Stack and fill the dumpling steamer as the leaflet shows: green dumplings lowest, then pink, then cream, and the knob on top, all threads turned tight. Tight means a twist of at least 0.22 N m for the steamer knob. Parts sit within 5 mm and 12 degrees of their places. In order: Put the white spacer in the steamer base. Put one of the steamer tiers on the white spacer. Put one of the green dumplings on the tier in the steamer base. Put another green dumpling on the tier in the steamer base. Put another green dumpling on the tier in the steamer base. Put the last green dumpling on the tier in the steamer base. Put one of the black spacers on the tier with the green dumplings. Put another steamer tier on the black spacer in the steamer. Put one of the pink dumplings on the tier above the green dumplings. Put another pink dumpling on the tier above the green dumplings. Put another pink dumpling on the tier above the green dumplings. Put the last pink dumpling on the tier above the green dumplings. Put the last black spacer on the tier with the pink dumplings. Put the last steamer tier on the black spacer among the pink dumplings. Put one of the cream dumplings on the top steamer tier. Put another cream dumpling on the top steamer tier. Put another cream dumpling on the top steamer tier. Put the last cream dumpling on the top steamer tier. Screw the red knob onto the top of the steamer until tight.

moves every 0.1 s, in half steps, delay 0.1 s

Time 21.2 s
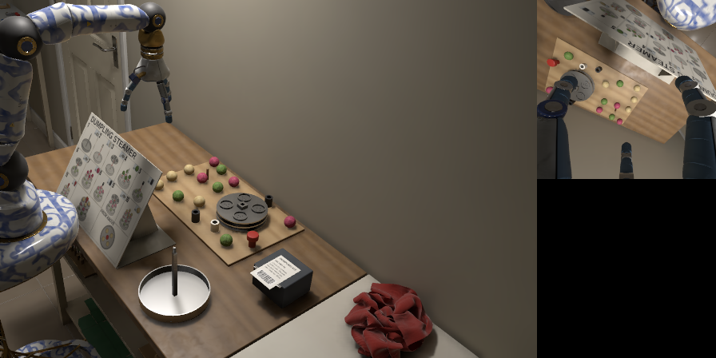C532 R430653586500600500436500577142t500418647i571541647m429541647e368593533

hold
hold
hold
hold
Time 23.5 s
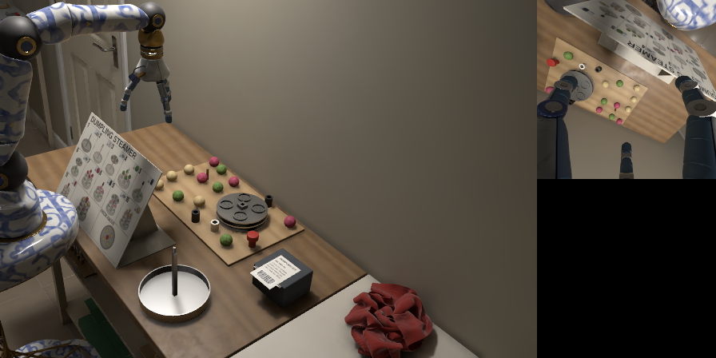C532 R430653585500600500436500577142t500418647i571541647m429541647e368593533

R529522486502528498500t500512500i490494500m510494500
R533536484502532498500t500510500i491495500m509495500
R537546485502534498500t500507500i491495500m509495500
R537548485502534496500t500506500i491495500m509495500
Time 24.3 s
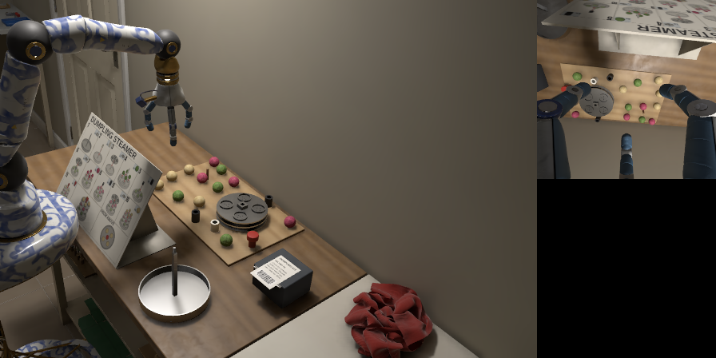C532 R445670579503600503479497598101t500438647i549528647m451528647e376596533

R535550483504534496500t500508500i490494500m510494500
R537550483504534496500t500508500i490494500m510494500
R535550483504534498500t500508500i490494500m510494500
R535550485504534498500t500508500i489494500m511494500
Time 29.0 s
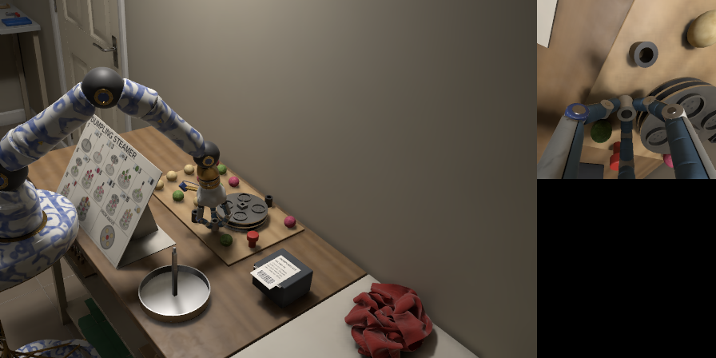C532 R478731562512599510575484564020t500482646i516509646m485509645e410617534

R504448420
R504448414
R502448414
R502448414
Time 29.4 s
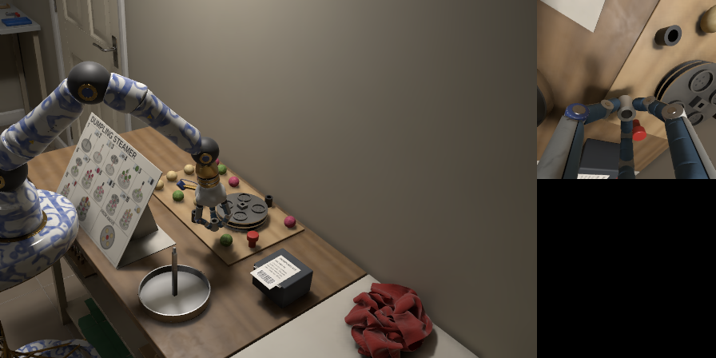C532 R479720545512599511575484564020t500482646i516509646m485509646e404612524

R500448414
R494448415
R482448420
R468448423
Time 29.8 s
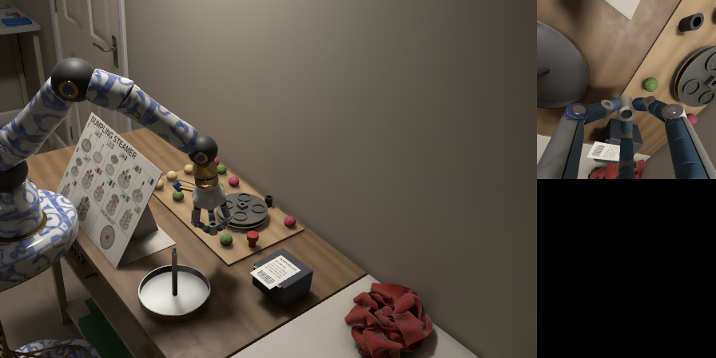C532 R479710529512599511575484564020t500482646i516509646m485509646e400608518

R457448427
R451448428
R451448428
R451450430
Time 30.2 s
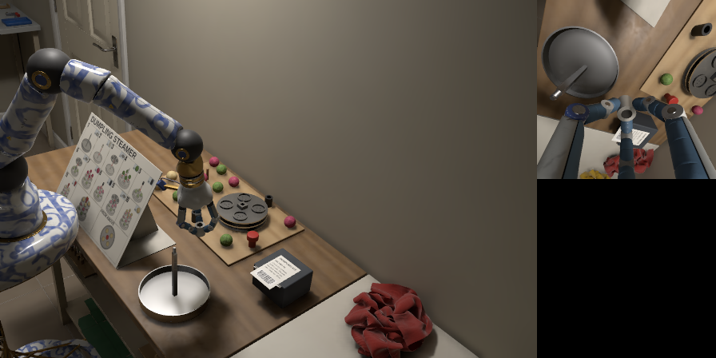C532 R469698511513599510575484564020t500482646i516509646m485509646e387601513

R453454434
R456460441
R467478455i492494496m508494496
R480498472
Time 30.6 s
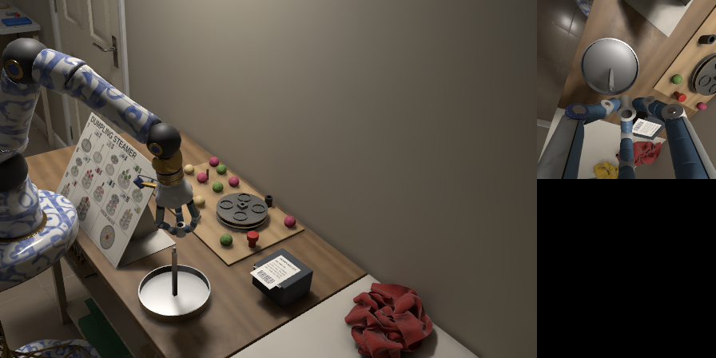C532 R460689499513599511575484564020t500482646i516509646m485509646e379598512

R491506487
hold
hold
hold
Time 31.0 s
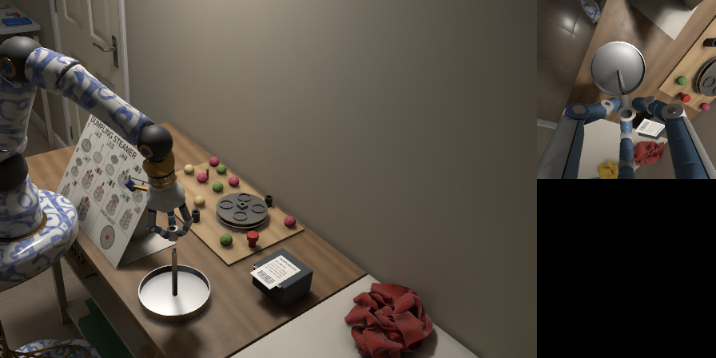C532 R458689495512599510575484564020t500482646i516509646m484509646e378597511

R504512500497500508500
R508524501495500512500
R508528501495500510500
R502522502
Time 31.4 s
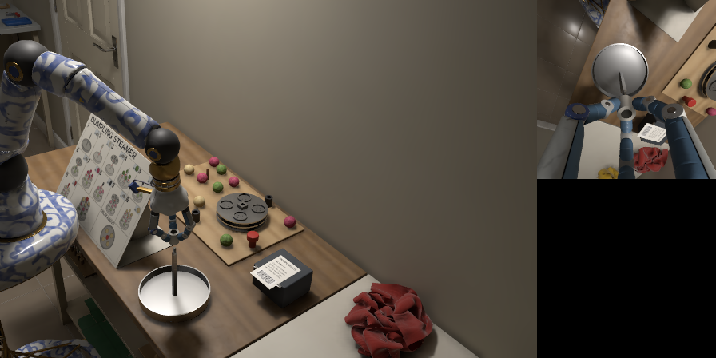C532 R459692495507599508575490565020t500482646i516509646m484509646e381599511

R498512502
R500504500
hold
hold
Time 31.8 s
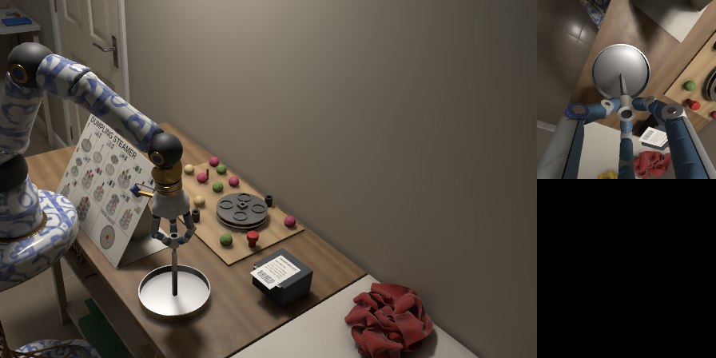C532 R459695495506600508576491565020t500482646i516509646m484509646e383599510

R500500500
R500504500
R500506500
R500508500
R500510500
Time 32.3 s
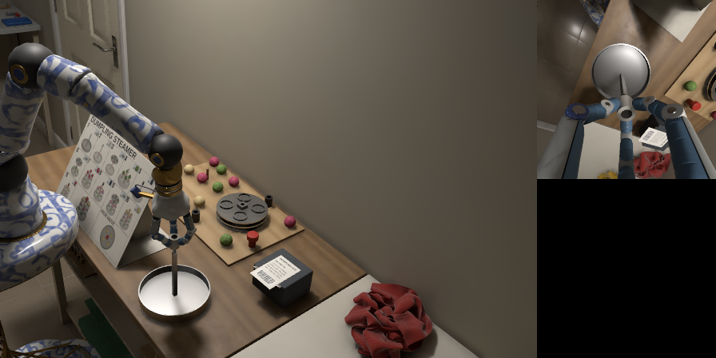C532 R459696495506600508576491565020t500482646i516509646m484509646e384600510

R500512500
R500510500
R500510500
R500510500
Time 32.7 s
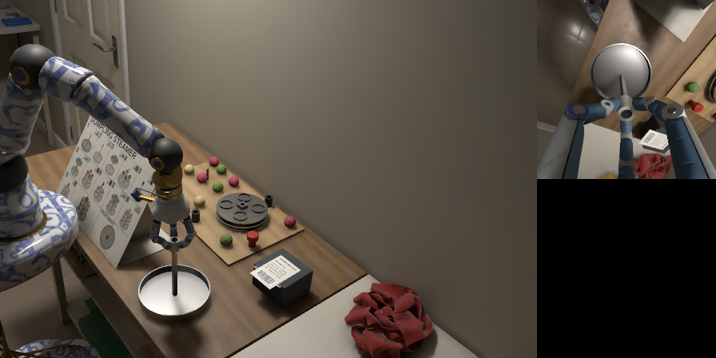C532 R459698495506600508576491565020t500482646i516509646m484509646e384600510

R500512500
R500512500
R500512500
R500510500
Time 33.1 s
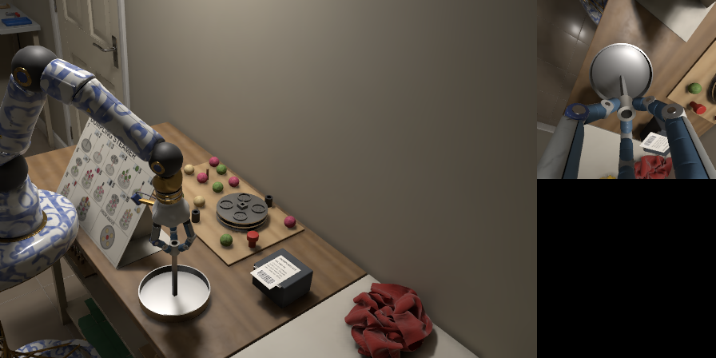C532 R459701495506600508576491565020t500482646i516509646m484509646e386601509

hold
hold
hold
R498514500500500498500t500507497i493495496m506495497
R498530500502500496500t500506498i495495497m504495498e503504484
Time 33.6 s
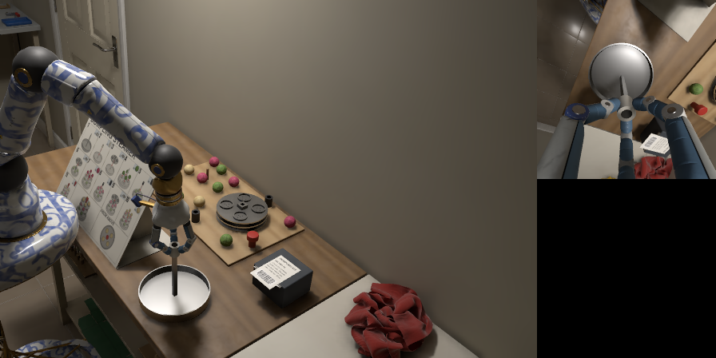C532 R459702495506600508576491565020t500482646i516509646m484509646e386601509

R498540500511500489500t500505498i495496498m504496499
R498540496516500479500i496496498m504497498
R494538496518502475500t500505498i497497498m504497498
R494536496520502475500m503497498
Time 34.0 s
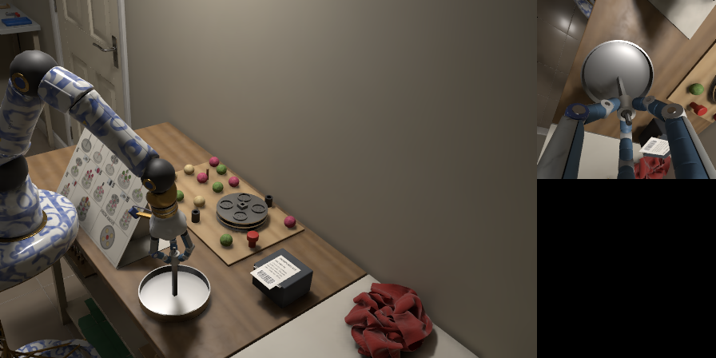C532 R459710495516597515574478564021t500481646i517509646m484509646e385602503

R496538496520500475500t500504498i496497498
R496538496520500475500
R496536496520500475500
R496534496518500477500t500503499
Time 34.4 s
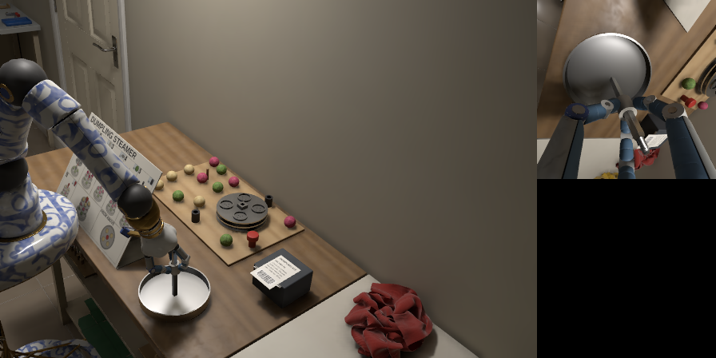C532 R458717495530591527569459559022t500482645i517509646m483509646e383604495

R498520498511500485500
Ri495498498m505496498
Rt500502500
R502502500
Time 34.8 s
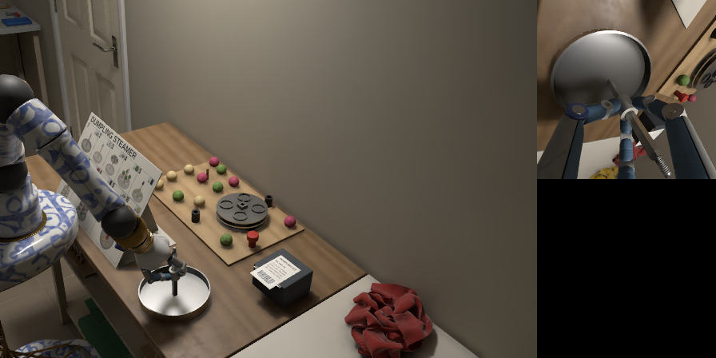C532 R458721494540585534564447556022t500482645i517508646m482509647e380607485

R502504500
R500522500
R500542500i495499498m506496497
R500554500
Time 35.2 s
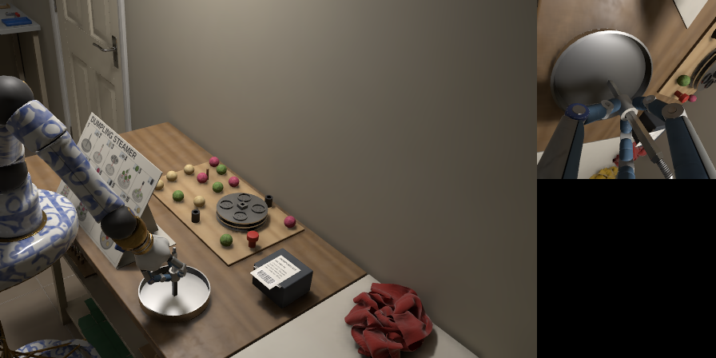C532 R458723494540585534564447556022t500482645i517508646m482509647e380608483

R500554500
R500544500
R500532500
R500518500
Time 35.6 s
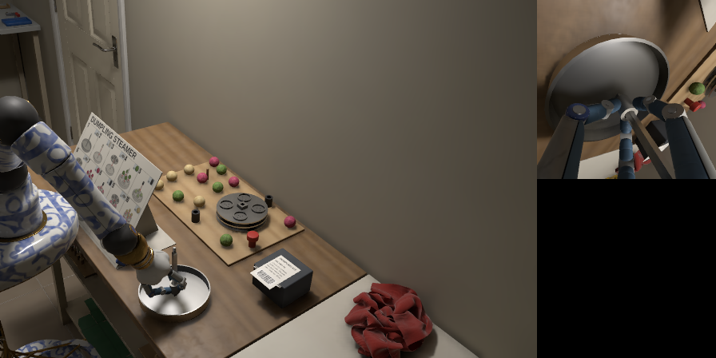C532 R458735494540585535564447555022t500482646i517509646m482509647e384617475

Ri495500498m506498497
hold
hold
Rt500501500i498499499m503498499
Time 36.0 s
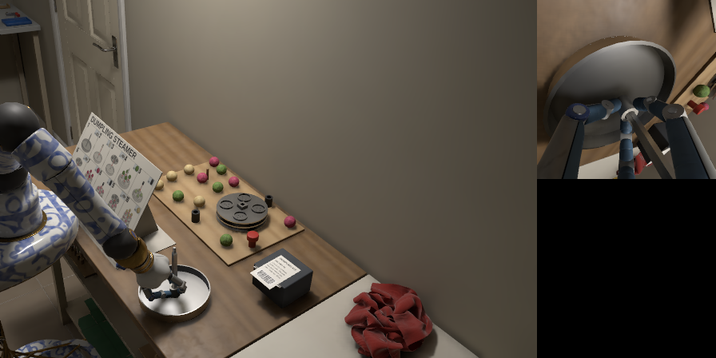C532 R457736494540585535564447555022t500483645i516510646m482510647e385617475

R502500500t500499500i500499500m500499500
Ri501500500m499500500
Rt500498500i502501500m499501500
Rt500497500i502501500m498501500
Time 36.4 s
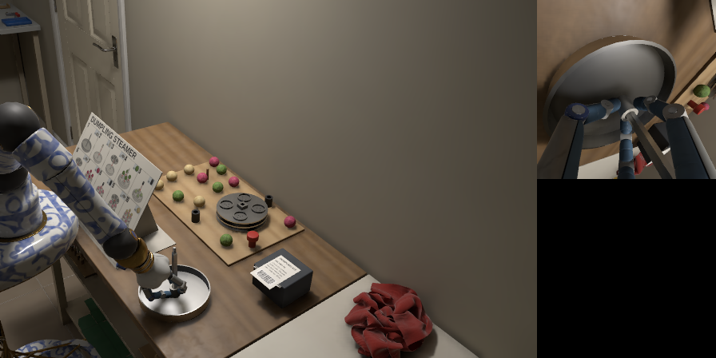C532 R458736494540585534564447555025t500481645i518510646m480510647e385617475

Rt500497500i503502500m498501500
Rt500494500i504502500m496502499
Rt500495501m497502500
Rt500496501i503502500m498502500
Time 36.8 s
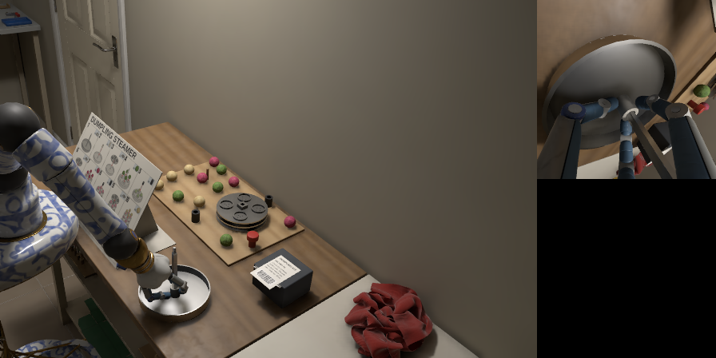C532 R458736494540585535564447555032t500477646i521512646m478512647e385617475

Rt500498501
hold
R500498500t500498501
R500486500t500497501
R500464500
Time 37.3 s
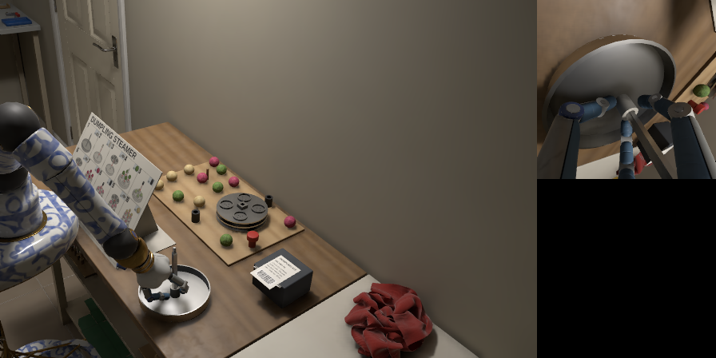C532 R458735494540585534564447555037t500474647i523513646m477513647e384616476

R500440500t500499500
R500416500t500501500
R500402502
R500398502
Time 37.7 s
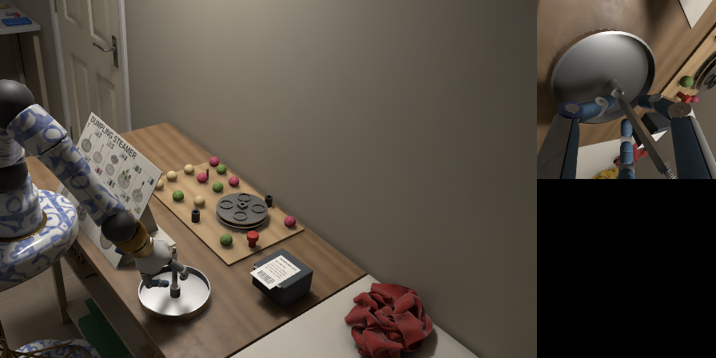C532 R458721494540585534565447555037t500473647i523513646m477513647e380609483

R500398500
R502396500
R506406506500500500500
R515422519500500502500
